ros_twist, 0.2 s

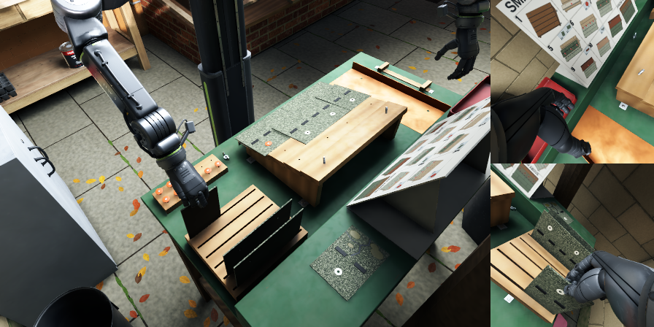R 462 -512 995, -6 0 -100, 100 0 -6, 0, tips 12 35 104, 19 44 105, 6 44 104, -8 34 52, -17 33 48. L 616 278 1037, -34 0 -94, -88 34 32, 60, tips 12 -3 105, 18 -75 105, 3 -76 105, -10 -76 102, -23 -76 91. Base. Camera 892 -677 1625, -53 38 -76, 65 75 -8

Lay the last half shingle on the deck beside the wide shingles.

right_twist: {linear: {x: -0.001, y: 0.049, z: 0.165}, angular: {x: 0.00, y: -0.10, z: 0.00}}
right_gripper: {position: 0.000}
right_thumb: {thumb_x: 0.000, thumb_y: 0.000, thumb_z: 0.000}
right_index: {index_x: 0.000, index_y: 0.000, index_z: 0.000}
right_middle: {middle_x: 0.000, middle_y: 0.000, middle_z: 0.000}
right_ring: {ring_x: 0.000, ring_y: 0.000, ring_z: 0.000}
right_little: {little_x: -0.003, little_y: 0.000, little_z: -0.005}
left_twist: {linear: {x: 0.000, y: 0.000, z: 0.000}, angular: {x: 0.00, y: 0.00, z: 0.00}}
left_gripper: {position: 0.060}
left_thumb: {thumb_x: 0.000, thumb_y: 0.000, thumb_z: 0.000}
left_index: {index_x: 0.000, index_y: 0.000, index_z: 0.000}
left_middle: {middle_x: 0.000, middle_y: 0.000, middle_z: 0.000}
left_ring: {ring_x: 0.000, ring_y: 0.000, ring_z: 0.000}
left_little: {little_x: 0.000, little_y: 0.000, little_z: 0.000}
cmd_vel: {linear: {x: 0.000, y: 0.000}, angular: {z: 0.00}}
